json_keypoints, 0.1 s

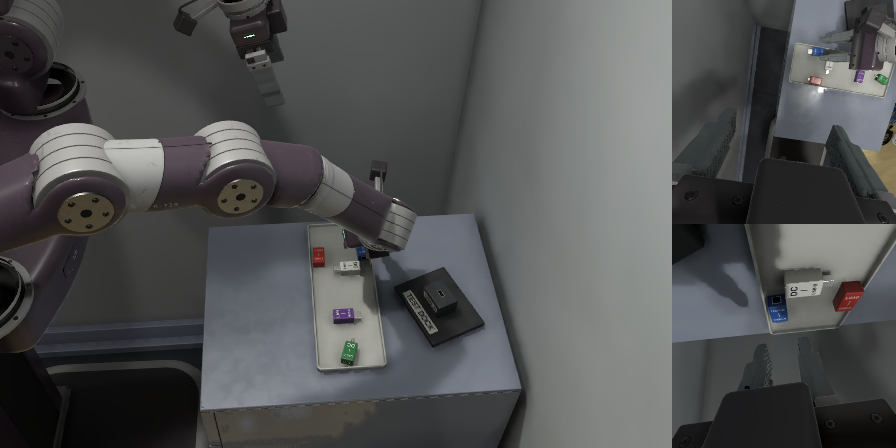R 545 100 74, -7 62 -78, -99 -14 -2, 30. L 407 191 334, 25 0 -97, 0 -100 0, 94. Base. Camera 438 -692 1006, 5 66 -75, 100 -6 1
{"right": {"points": [554.0, 25.2, 168.0, 570.0, 103.0, 74.6, 520.7, 96.2, 73.8]}, "left": {"points": [377.4, 190.1, 449.9, 407.6, 133.7, 333.5, 407.3, 247.7, 334.0]}, "base": [0.0, 0.0, 0.000]}

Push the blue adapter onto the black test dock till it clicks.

{"right": {"points": [556.0, 29.3, 155.6, 575.3, 108.4, 64.0, 525.6, 104.6, 63.8]}, "left": {"points": [377.4, 189.9, 449.9, 407.6, 133.5, 333.5, 407.2, 247.5, 334.0]}, "base": [-0.1, 0.1, 0.000]}
